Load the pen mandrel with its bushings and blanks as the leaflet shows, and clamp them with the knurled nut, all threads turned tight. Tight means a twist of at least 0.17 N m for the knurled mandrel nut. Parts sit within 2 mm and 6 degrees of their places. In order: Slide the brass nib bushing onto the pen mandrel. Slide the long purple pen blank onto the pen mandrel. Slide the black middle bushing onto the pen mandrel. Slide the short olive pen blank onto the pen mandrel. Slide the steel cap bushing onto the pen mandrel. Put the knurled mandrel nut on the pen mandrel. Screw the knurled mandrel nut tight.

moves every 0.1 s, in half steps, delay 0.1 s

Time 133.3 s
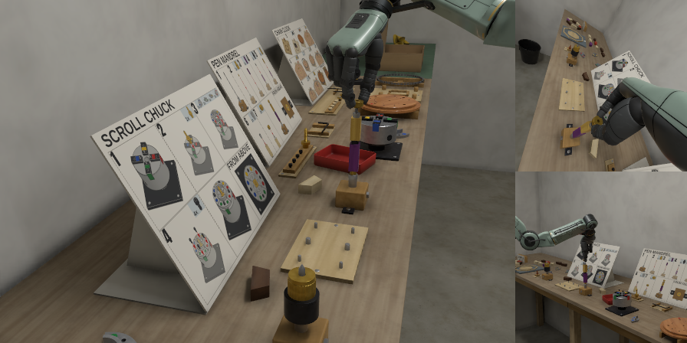C523 R547560486501600500423501436008t520536648i521573650m508554576r487551567e625524450

R500512500
hold
R500498500
R500500500
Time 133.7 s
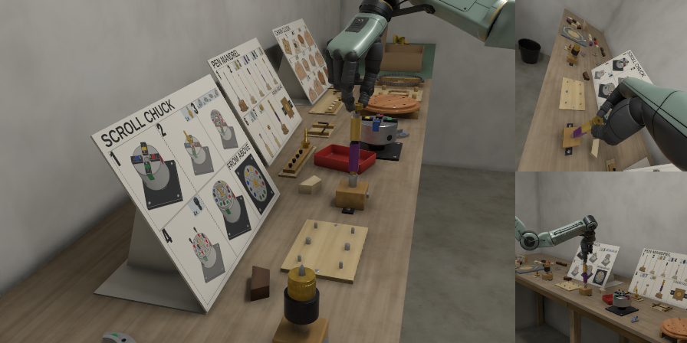C523 R547561486501600500423500436008t520536648i521573650m508554576r487551567e625525450

hold
hold
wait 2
R500500500500514500500
R500500500500530500500
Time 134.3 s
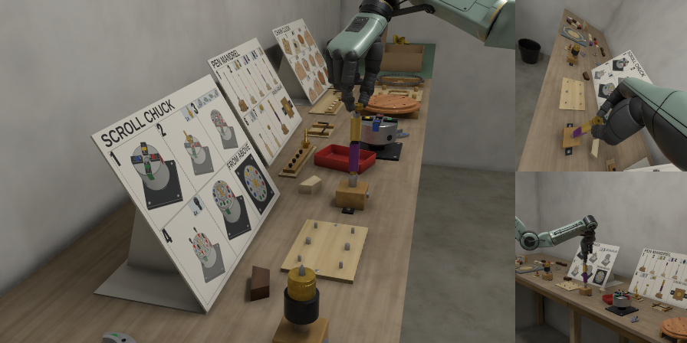C523 R547561486501600500423501436008t520536648i521573650m508554576r487551567e625525450

R500500500502544501500
R500500500502556501500
R500500500500562500500
R500502500500564500500
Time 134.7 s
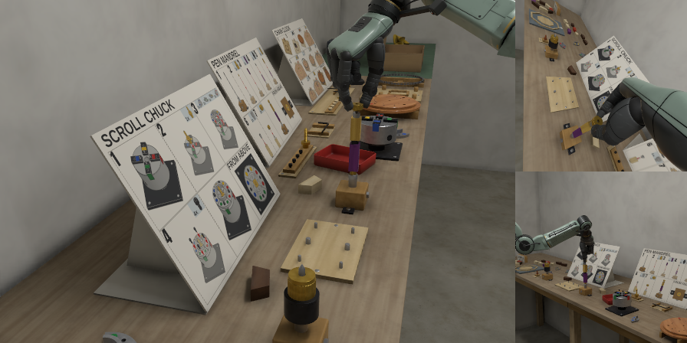C523 R547561487501600500407501464009t520536648i521573650m508554576r487551567e630531444

R500502500502564501500t502513497
R500500500502564501500
R500500500502562501500
R500502500502562501500
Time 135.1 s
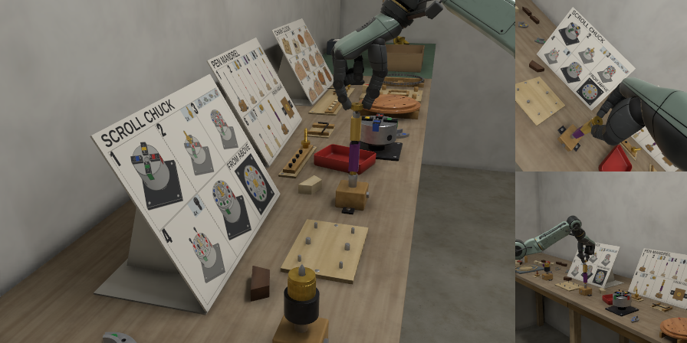C523 R547561487500600500401500512009t519536648i521573650m508554576r487551567e636537435

R500502500501564498500
R500502500501564498500
R500502500503564499500
R500500500503564499500
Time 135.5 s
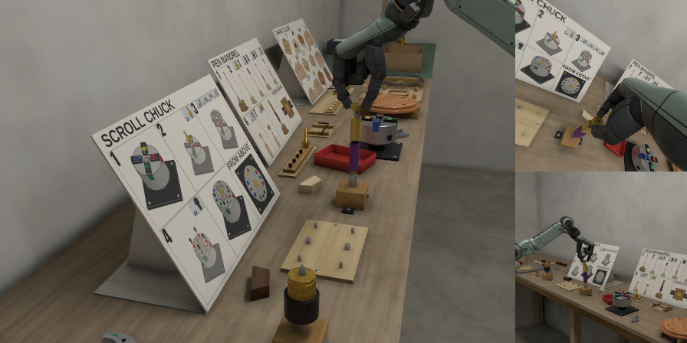C523 R547561487500600499418500557009t519536649i521573650m508554576r487551567e637540427

R500502500501564498500
R500502500501562498500
R498502499501562498500
R498502499501564498500
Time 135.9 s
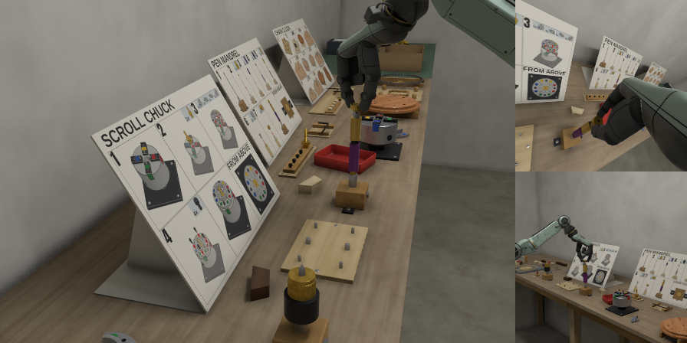C523 R548561487500600500454500589009t519536649i521573650m508554576r487551567e634540423

R500502500501564498500t503513496i501490497
R500502500499562497500
R497500501499550497500
R497500501501536498500
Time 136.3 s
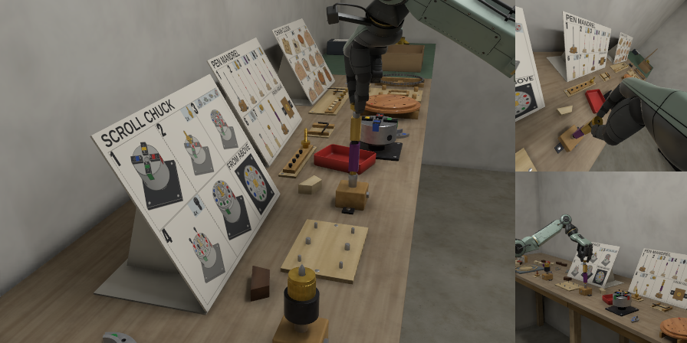C523 R548561487499600500501500600009t520536648i521573650m508554576r487551567e625536423

R499500502501520498500
hold
hold
Rt501512497i502488497m500500501r500500501
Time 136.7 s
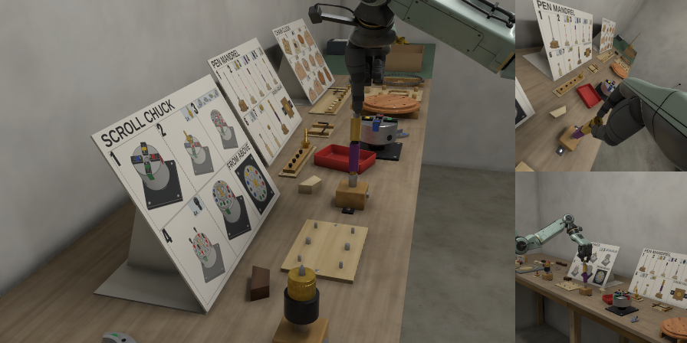C523 R548561487500600501518499598009t519536648i521573650m508554576r487551567e621533424

Rt500500499i500500499m500500502r500499502
Rt500495500i501505500m500500503r500499503
Rt496496500i504504500m500500503r500499503
Rt490500500i510501500m500500503
Rt485506500i514495500r500500502
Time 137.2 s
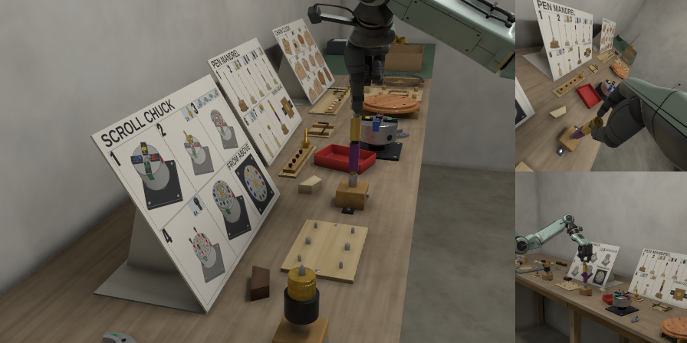C523 R548561487500600501518499598014t518532648i522576650m508554578r487550570e621533424

Rt486509500i513492500m500500502r500500502
Rt494509500i506491500m500500502
Rt504511499i498489498
Rt510513499i493487496r500500501
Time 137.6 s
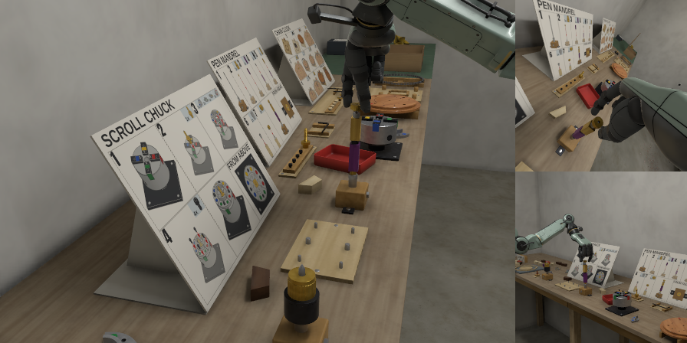C523 R548561487500600501518499598003t502539648i538569650m508554581r487550573e621533424

Rt512509500i493490497m500500501
R500500500t512508499r500500501
Rt512508499i495492497
Rt513508498i495492496m500500501
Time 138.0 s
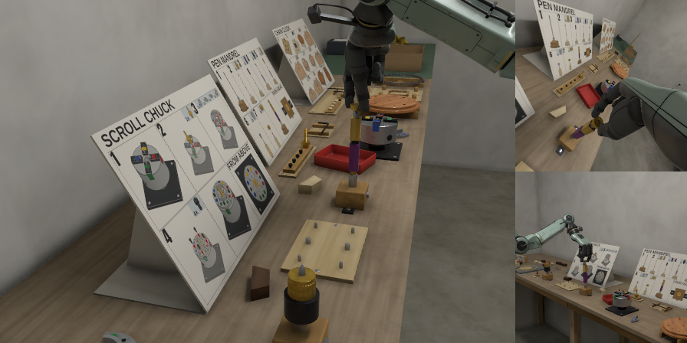C523 R548561487500600501518499598000t506541649i534566650m508554582r487550574e621533424

Rt513509497i494492495r500500501
Rt514510496i494491495
Rt513512496i494490495
R500500500t512513496i495489496
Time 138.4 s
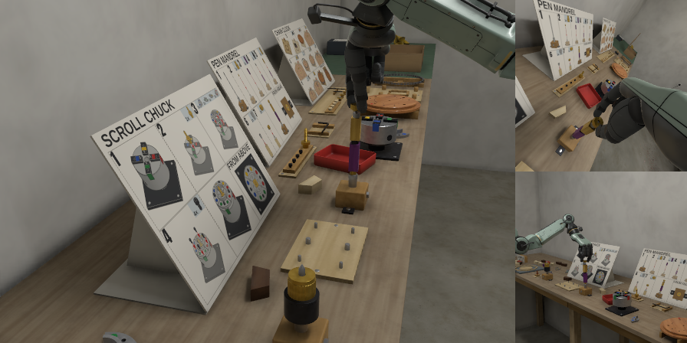C523 R548561487500600501518499598005t511537648i529570650m508554583r487550575e621533424

Rt510514496i496488496
Rt503500500i496501500
Rt501498500i498503500
Rt499496500i500505500
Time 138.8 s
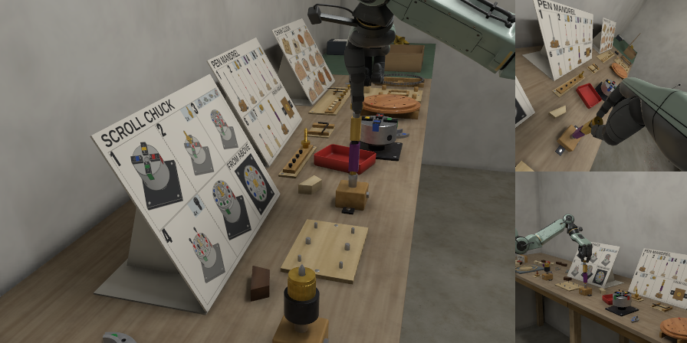C523 R548561487500600501518499598009t520535649i521572650m508554583r487550575e621533424

Rt498497500i503504500
Rt492500500i508501500
Rt487504500i513496500
Rt485508500i514493500
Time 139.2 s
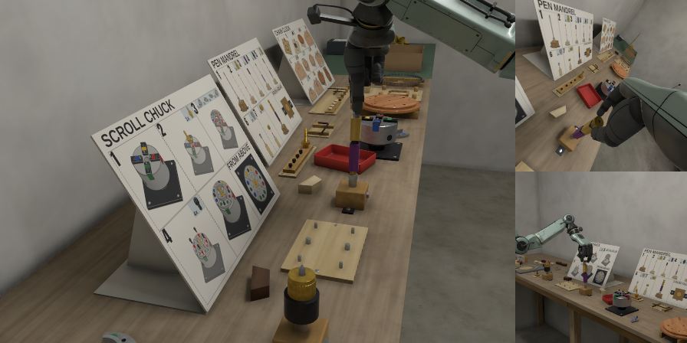C523 R548561487500600501518499598015t517531649i524577650m508554583r487550575e621533424

Rt491509499i509492499
Rt500510499i501491498
Rt508512499i494488497
Rt511513498i492487496
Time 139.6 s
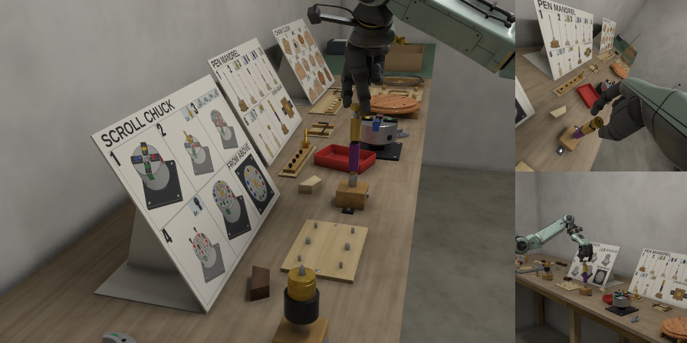C523 R548561487500600501518499598001t503540648i537568649m508554583r487550575e621533424

Rt512508500i495491498
Rt511508499i495492497
Rt512508498i495492496
Rt513509498i494492496
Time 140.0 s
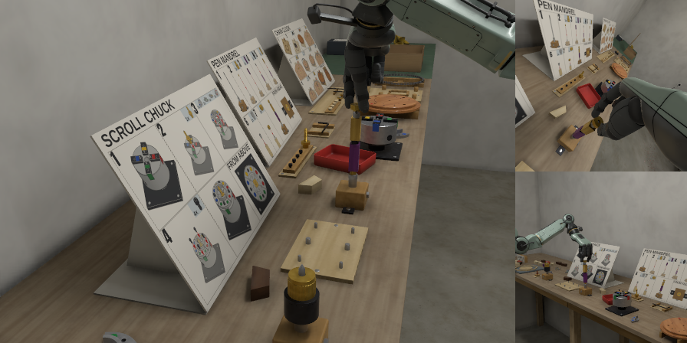C523 R548561487500600501518499598000t506541649i534566650m508554583r487550575e621533424

Rt513510497i494491496
Rt513512496i494491496
Rt513513496i495490496
Ri496489495
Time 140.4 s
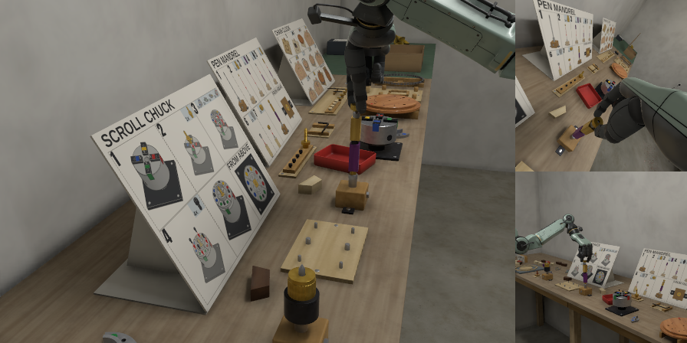C523 R548561487500600501518499598006t513537649i528570650m508554583r487550575e621533424

Rt509515496
Rt502499499i497502500
Rt501496499i499505500
Rt500496499i500505500
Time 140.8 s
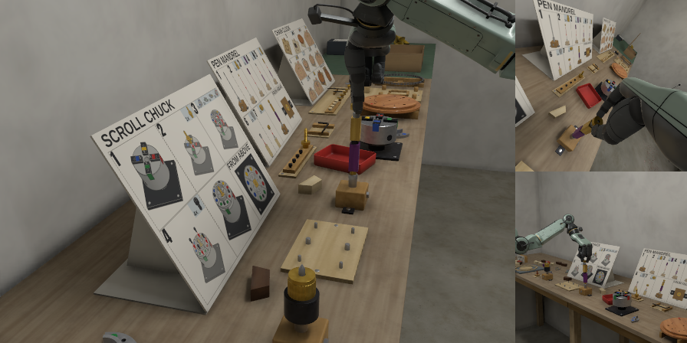C523 R548561487500600501518499598009t519535649i522572650m508554583r487550575e621533424

Rt495498500i505503500
Rt489502500i511499500
Rt485507500i514494500
Rt487509500i512492500
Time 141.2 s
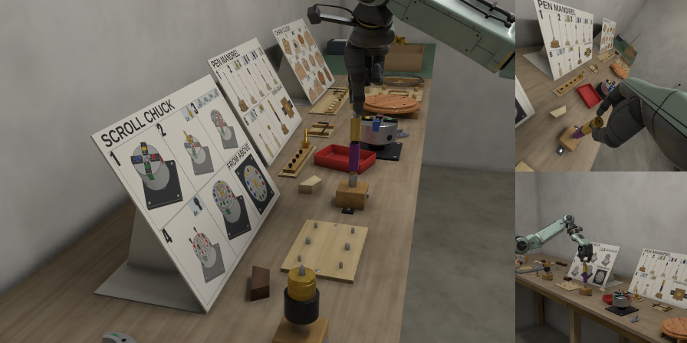C523 R548561487500600501518499598014t514532648i527577650m508554583r487550575e621533424

Rt495510500i504491499
Rt505511499i497489498
Rt511513498i493486496
Rt513508499i494491497
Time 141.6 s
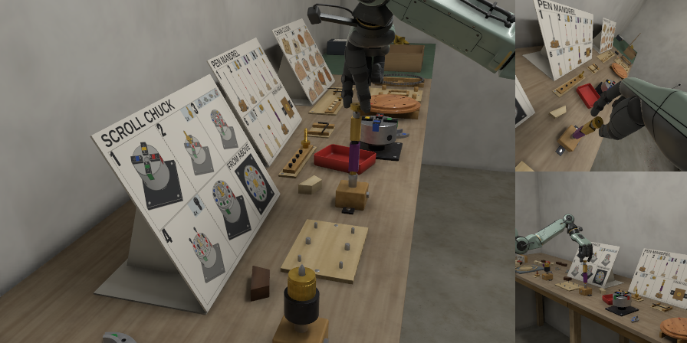C523 R548561487500600501518499598000t503542648i536566649m508554583r487550575e621533424

hold
Rt513507499i495492497
Rt512509498i494492496
Rt513510497i494492496
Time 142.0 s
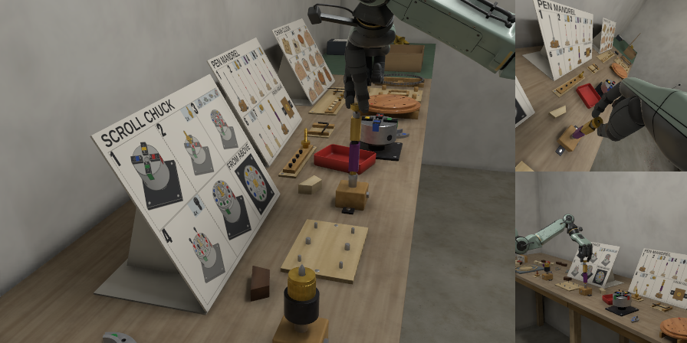C523 R548561487500600501518499598001t507540649i533566650m508554583r487550575e621533424

Rt513511496i494491495
Rt513512496i495490495
Rt512513496i495489496
Rt511514496
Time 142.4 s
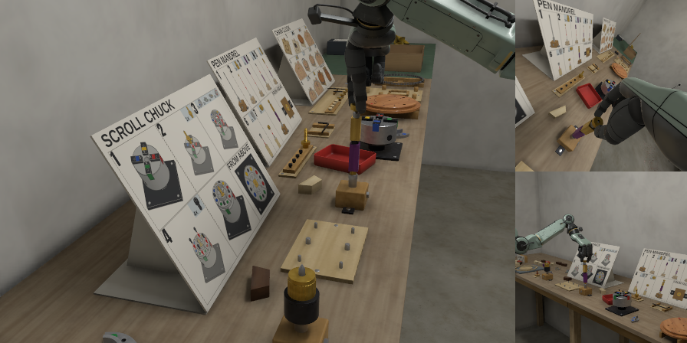C523 R548561487500600501518499598006t513537648i527571650m508554583r487550575e621533424

Rt504500500i497502500
Rt502497500i499504500
Rt501496500i500505500
Rt498497500i503503500
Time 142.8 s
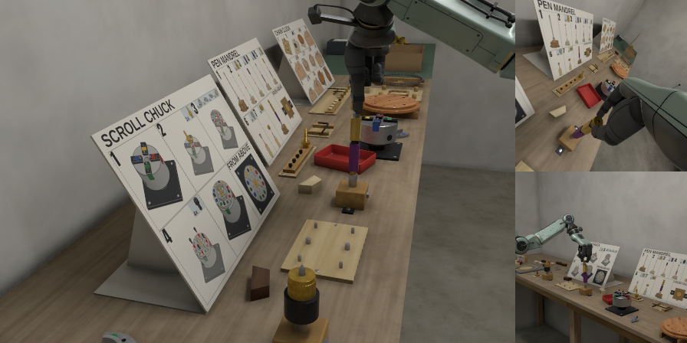C523 R548561487500600501518499598011t519534649i521574650m508554583r487550575e621533424

Rt491500500i509500500
Rt485505500i513495500
Rt485508500i513492500
Rt492509499i507492499
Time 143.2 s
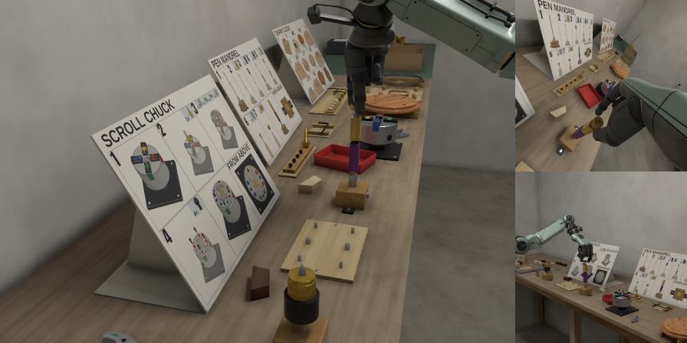C523 R548561487500600501518499598013t511533649i530575650m508554583r487550575e621533424

Rt502511499i500490498
Rt509513499i494488497
Rt511513498i493487496
Rt512508499i494492497
